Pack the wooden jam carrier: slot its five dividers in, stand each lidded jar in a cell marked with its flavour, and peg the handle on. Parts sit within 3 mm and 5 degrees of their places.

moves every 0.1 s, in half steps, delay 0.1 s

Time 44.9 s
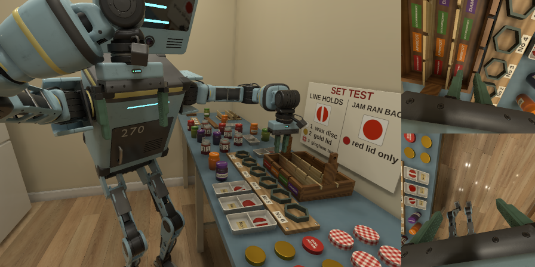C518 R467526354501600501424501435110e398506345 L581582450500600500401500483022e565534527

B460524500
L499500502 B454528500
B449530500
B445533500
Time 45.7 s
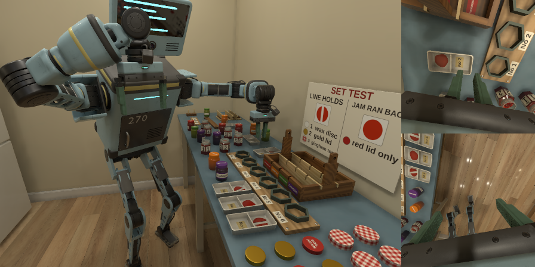C518 R459525402501600500424501435110e391506392 L574582498500600500401500483022e557534574

B446533500
B449531500
B454528500
B460524500
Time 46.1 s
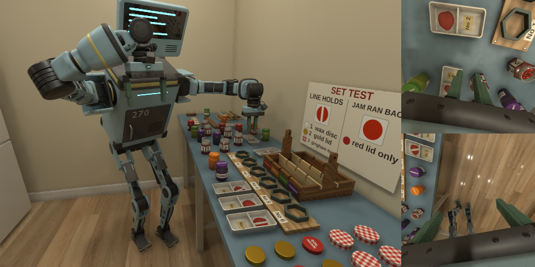C518 R454525429501600500424501435110e386506420 L569582526500600499401500483022e553534602

B467520500
B474515500
B483510500
B491505500
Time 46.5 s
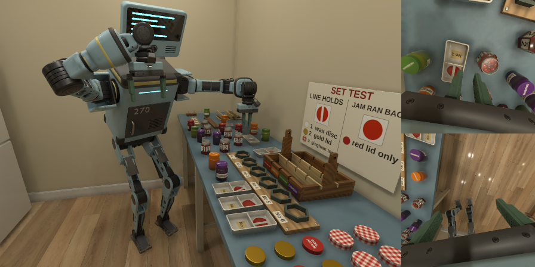C518 R452525446501600500424501435110e383506437 L567582542500600499401500483022e550534619

hold
hold
hold
hold
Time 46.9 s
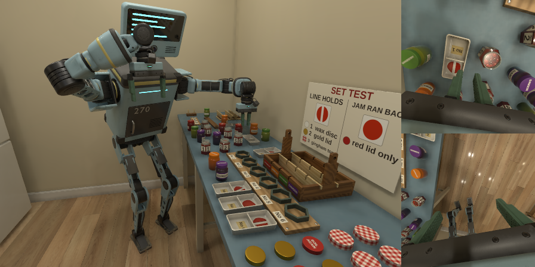C518 R451525449501600500424501435110e383506439 L566582546500600499401500483022e549534621

hold
hold
hold
L501498526500500500504
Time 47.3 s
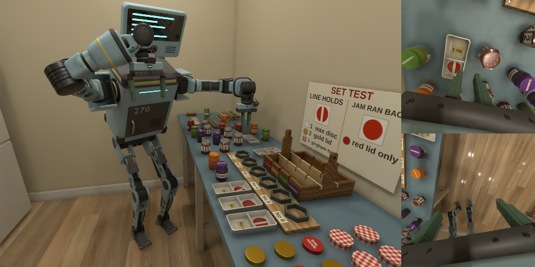C518 R451525449501600500424501435110e383506439 L566582546500600500401500483022e549534621

L501496554
L502494584
L502494601
L503492610
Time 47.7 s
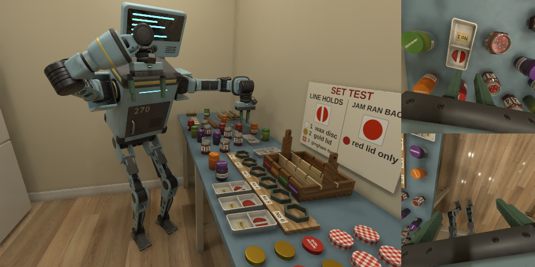C518 R451525449501600500424501435110e383506439 L566581559500600500401500483026e546532631

L502492608
L503492610
L503492610
L503492610
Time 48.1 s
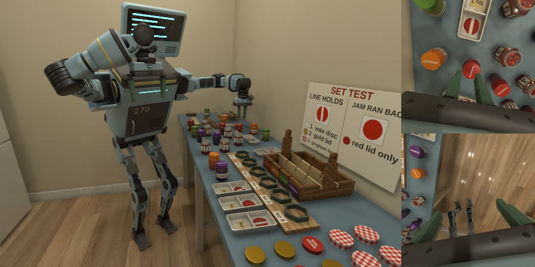C518 R451525449501600500424501435110e383506439 L567579583501600499401500483026e535527651

L501492610e432478566
L503492610e434482556
L504492608e434484550
L504492608500498500500e434482544
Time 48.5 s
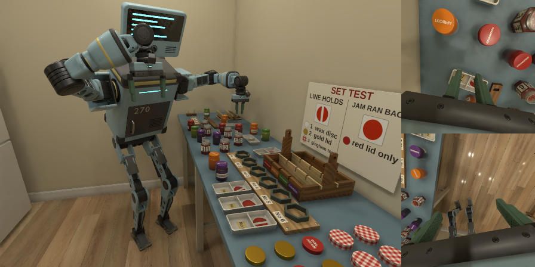C518 R451525449501600500424501435110e383506439 L568578607500600499401500483026e521522666

L503492610e436486538
L503492610e444490530
L502492608e448490525
L502494608502500501500e451492522
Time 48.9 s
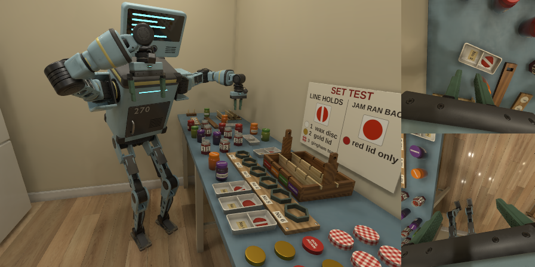C518 R451525449501600500424501435110e383506439 L569576627500600499402500483026e507519674

L503492610e457494518
L503492610e463496514
L504492608e470498510
L504492608
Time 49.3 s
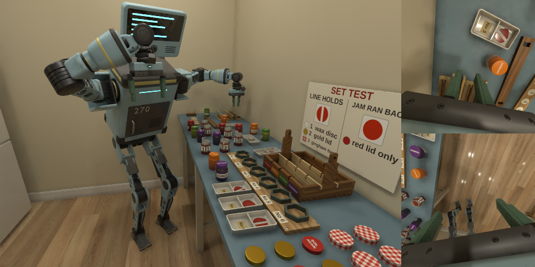C518 R451526449501600500424501435110e383506439 L570575654500600500402500483026e497517679

L503492610
L503494610
L505494607
L503506593
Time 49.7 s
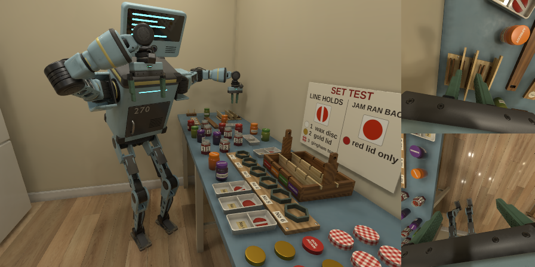C518 R451525449501600500424501435110e383506439 L571573678500600500402500483026e493517680

L501520575
L502534546
L502540518500498500500
L501528503
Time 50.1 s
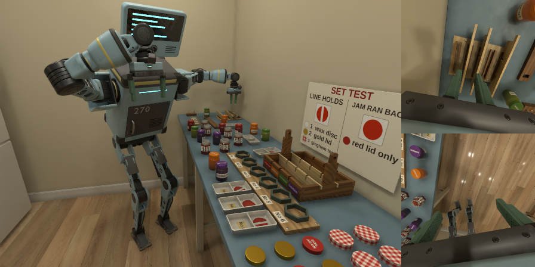C518 R451525449501600500424501435110e383506439 L572578692500600500402500483026e495519679

hold
hold
L500500500
L500504500
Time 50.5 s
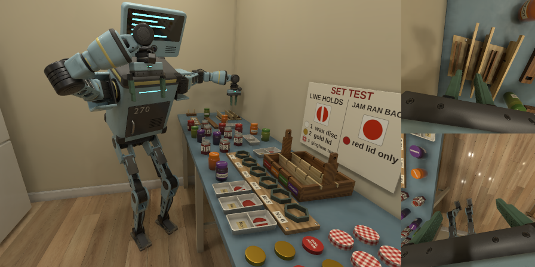C518 R451525449501600500424501435110e383506439 L572581692500600500402500482026e495520679

L499518502
L501536503501500498500
L503556503
L501566503e506530500
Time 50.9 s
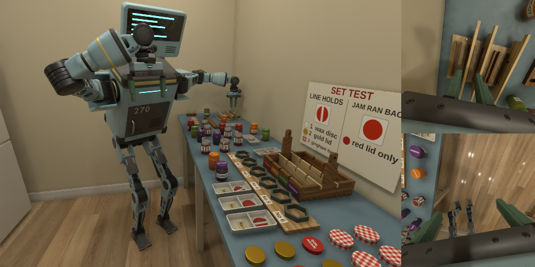C518 R451525449501600500424501435110e383506439 L572586692500600500402500482026e495521680

L501558503
L500546500
L500536500
L500530500
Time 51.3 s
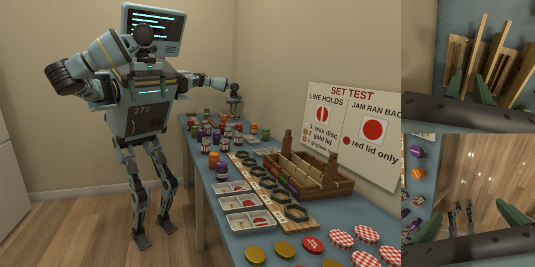C518 R451525449501600500424501435110e383506440 L572598692500600500402500482026e497526679

L499518502
hold
hold
hold
hold
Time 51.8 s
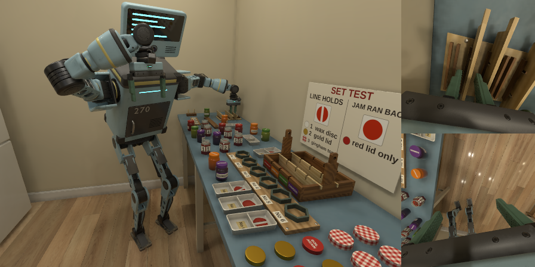C518 R451525449501600500424501435110e383506440 L572601693501600500402501482026e497528679

L500500500500500500474
hold
hold
hold
hold
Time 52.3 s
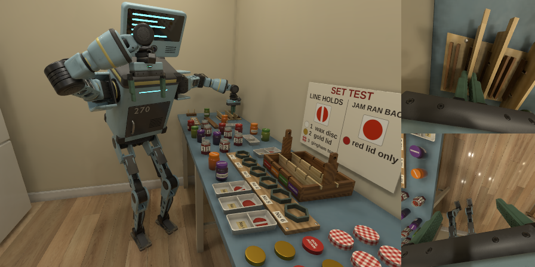C518 R451525449501600500424501435110e383506439 L572601693501600500402501482005e497528679

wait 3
L500474500
L501444496
L498424482
L494422464
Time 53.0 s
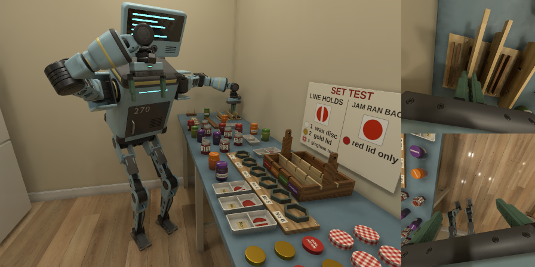C518 R451525449501600500424501435110e383506440 L572597693501600500402501482005e497525679

L489444432
L487472403e483490504
L487488388
L485492387
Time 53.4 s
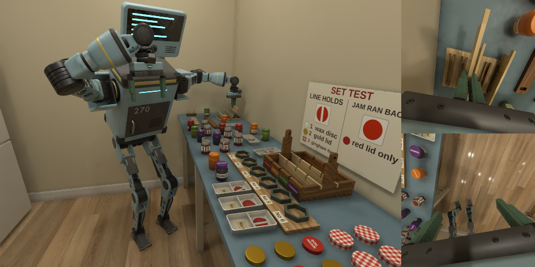C518 R451525449501600500424501435110e383506439 L570583679501600501402501482005e492520680

L485494387
L486494385
L486494385e524500492
L485494387e531506491
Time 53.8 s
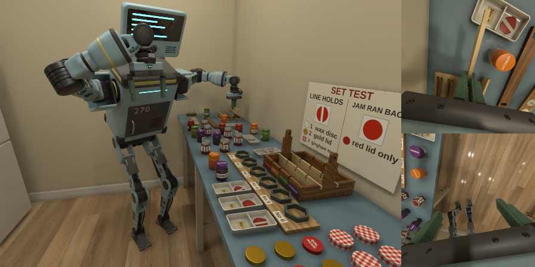C518 R451525449501600500424501435110e383506440 L567582657501600500402501482005e493518680

L485494387e537506488
L485494387e548506482
L487494388e556510476
L487492388
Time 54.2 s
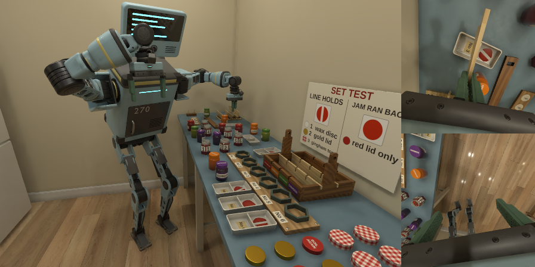C518 R451525449501600500424501435110e383506439 L563580633501600500402501482005e501519677

L487492388
L485494387
L485494387
L485494387
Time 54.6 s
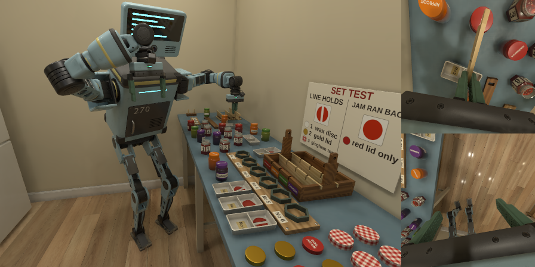C518 R451525449501600500424501435110e383506440 L560578605501600500402501482005e516521669

L485492387
L487492386
L487494388
L487494393
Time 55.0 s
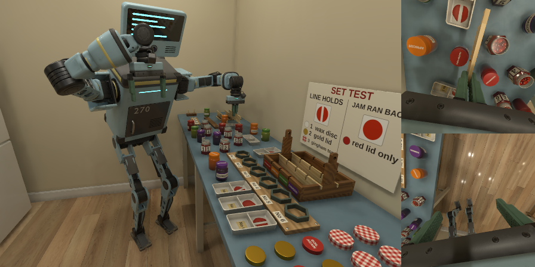C518 R451525449501600500424501435110e383506440 L556577581500600500402500482005e532525655

L490494415500500500500
L493496440
L496498471
L499500491
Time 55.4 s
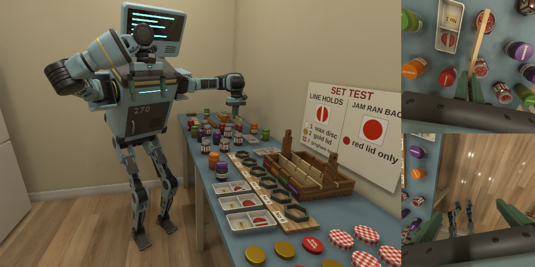C518 R451525449501600500424501435110e383506439 L553576562500600500402500482005e543530638

hold
hold
B501499500
B506497500
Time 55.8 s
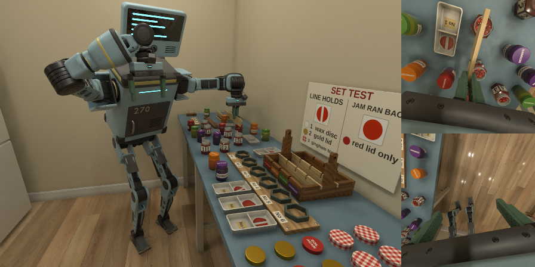C518 R451525449501600500424501435110e383506440 L553576561500600500402500482005e544530637

B514492500
B525485500
B535479500
B543474499
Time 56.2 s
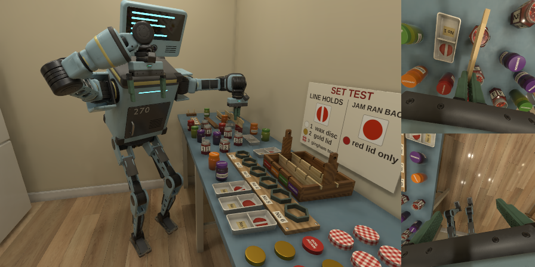C518 R452525441501600500424501435110e384506433 L555576553500600499402500482005e545530631

B548470499
B553468500
B555467500
B556466500
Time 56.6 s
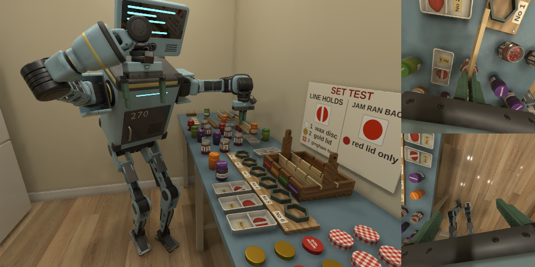C518 R456525416501600500424501436110e387506410 L558576527500600500402500482005e548530607

B554467499
B550470499
B544474500
B537478500
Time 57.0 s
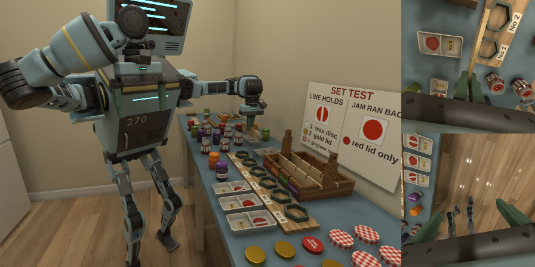C518 R460526388501600501423501436110e391506383 L563576500500600500402500482005e553530580

B528483500
B519488500
B509494500
hold
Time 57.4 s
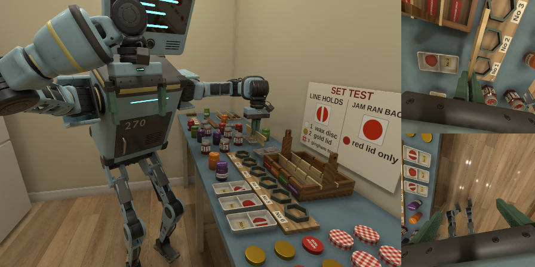C518 R462526375501600501423501436110e394506367 L565576487500600500402500482005e555530565

hold
hold
hold
hold
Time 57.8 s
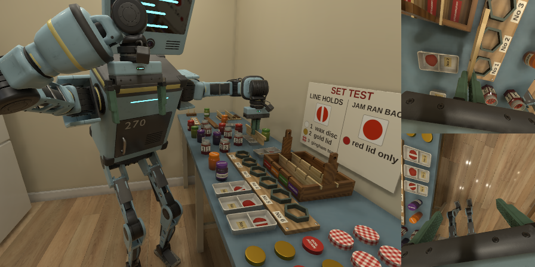C518 R462525377501600500423501436110e394506367 L565576488500600500402500482005e555530564

hold
hold
L503476499500498500500
L504456495500494500500
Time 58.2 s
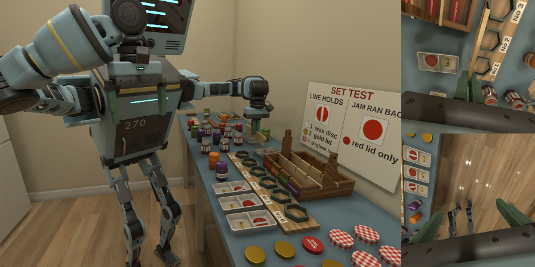C518 R462525376501600500423501436110e394506367 L565575488500600500402500482005e555530564

L511456489500486500500
L519468484502478501500
L526484478502470501500
L527496474502466501500
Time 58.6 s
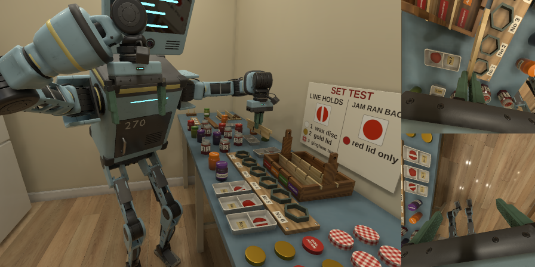C518 R462525376501600500423501436110e394506367 L568567485500600500405500470005e557530560

L529500475502464501500
L529500475503464499500
L529500475503464499500
L529500475502464501500
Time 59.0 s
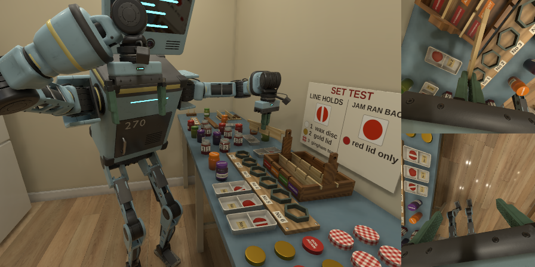C518 R462525376501600500423501436110e394506367 L574567479499600502416500445005e560531553

L530500473500464500500
L530500473500464500500
L530500473500464500500e508496469
L530500473502464501500
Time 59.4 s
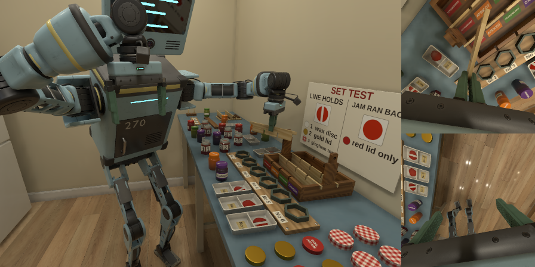C518 R462525376501600500423501436110e394506367 L580567473498600502434500425005e562532546

L527500474502464501500
L527500474500464500500
L529500475500464500500
L530500473499464502500
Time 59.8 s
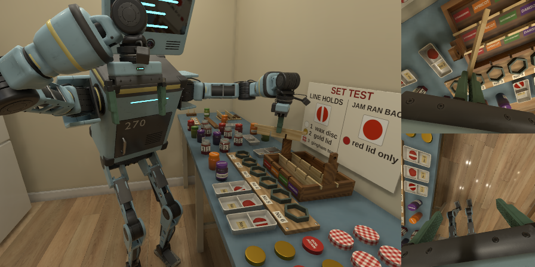C518 R462525376501600500423501436110e394506367 L585567468496600502454500411005e563531538

L530500473499464502500
L530500473502464501500
L528500472502464501500
L527500474500464500500
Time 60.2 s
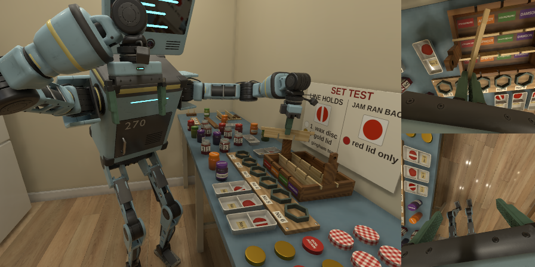C518 R462525376501600500423501436110e394506367 L593567462494600501483500401005e564531530

L529502475500464500500
L529508475499466502500
L524530477500472500500e497504473
L517550483500480500500e497512486
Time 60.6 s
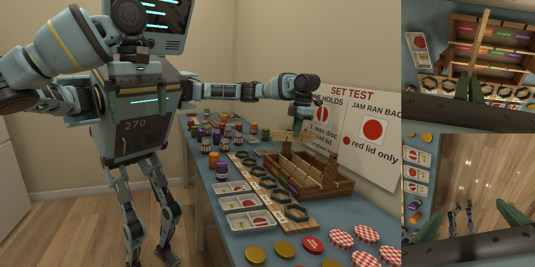C518 R462525376501600500423501436110e394506367 L599568456493600499510500400005e563531521

L509556493500488500500
L503548497
L500528500
hold
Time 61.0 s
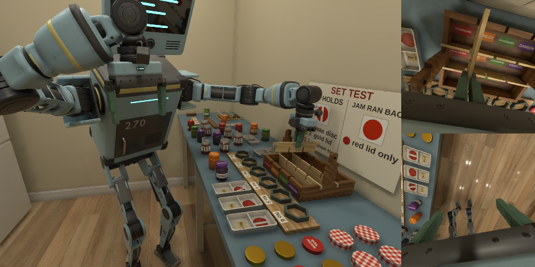C518 R462525376501600500423501436110e394506367 L600579454493600499517500401005e563535519

hold
hold
L497502501
L496506505497500501500
L499514504
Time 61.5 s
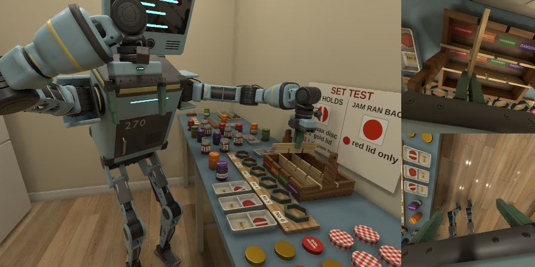C518 R462525376501600500423501436110e394506367 L600580454493600499517500401005e563535520

L501520503499500502500
L502526501499500504500
L502528501498500506500
L502526501500500506500
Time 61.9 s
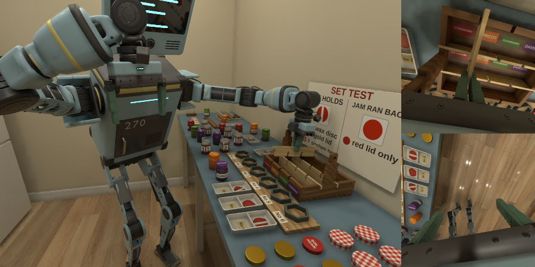C518 R462525376501600500423501436110e394506367 L600585455490600497517499401005e563537521

L504524500500500506500
L504518500
L504512500499500502500
L508504501
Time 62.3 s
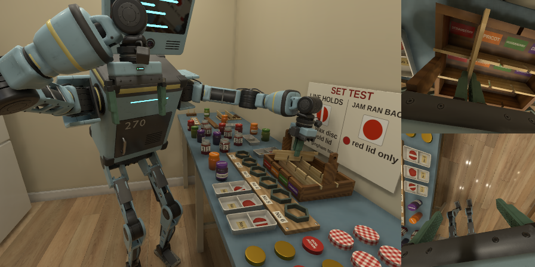C518 R462525376501600500423501436110e394506367 L601589455487599497517499401005e562539519

L510502502501500498500
L504506501501500492500
L502512501502500484500
L500516500503502480500
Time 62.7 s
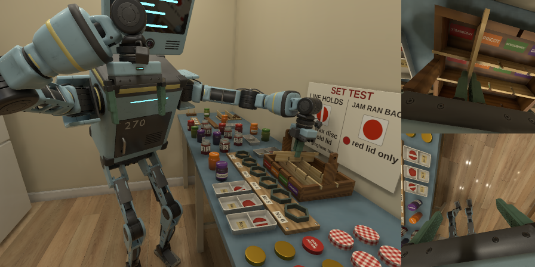C518 R462525376501600500423501436110e394506367 L601590455490599498517499401005e562540519

L500516500503500482500
L500516500
L499516502501500496500
L499518502
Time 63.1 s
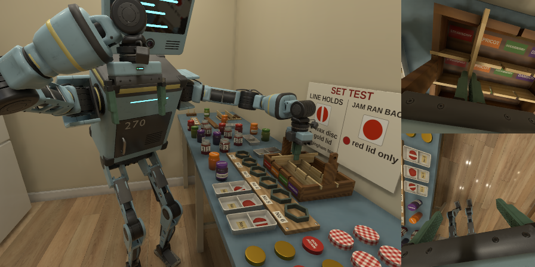C518 R462525376501600500423501436110e394506367 L601593455500600499517499401005e562541523

L497518501
L498518499
L500516500
L500514500
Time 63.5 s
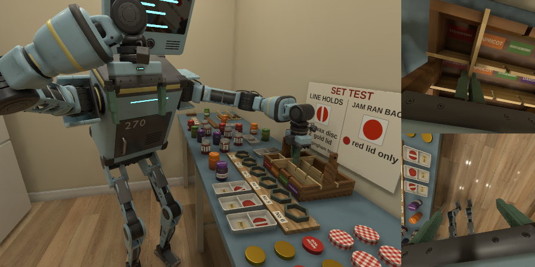C518 R462525376501600500423501436110e394506367 L601597455500600500517500401005e562543523

L500510500
L500506500e500498500
Le502494501
hold
